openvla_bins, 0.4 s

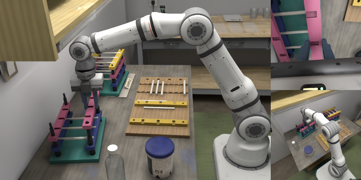R -164 56 1034, 6 87 49, 100 -5 -3, 28. Base. Camera 706, -6 -87 -49

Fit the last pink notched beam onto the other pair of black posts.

128 134 131 128 128 128 0 128 128 128
